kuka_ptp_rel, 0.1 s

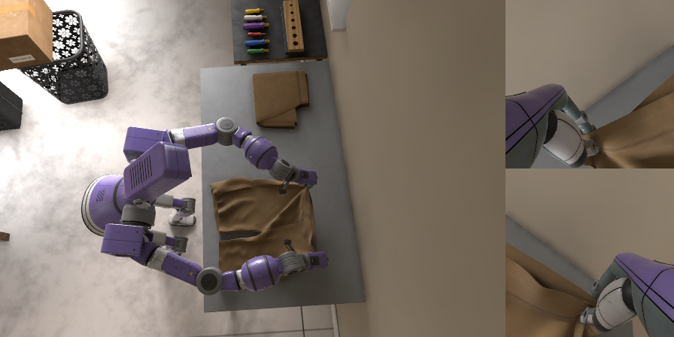R joints 119 25 -83 47 -107 48 -165, 782 -176 101, 14 3 -99, 97 19 14, 0, tips 14 39 124, 22 50 125, 3 50 126, -12 47 122. L joints 112 26 -71 70 42 -69 50, 737 135 102, 13 2 -99, -99 -9 -13, 0, tips 14 -39 123, 22 -47 125, 4 -47 126, -12 -47 121. Torso joints 326. Base. Camera 560 -323 1627, -4 32 -95, 100 8 -2

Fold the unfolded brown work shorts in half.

R: PTP_REL {A1 -0.03, A2 -0.38, A3 0.04, A4 -0.65, A5 0.15, A6 -0.04, A7 -0.36}
L: PTP_REL {A1 -0.03, A2 -0.10, A3 0.01, A4 -0.40, A5 0.09, A6 0.22, A7 -0.21}
SET_base({forward -0.7, left -0.1, turn_left 0.00})
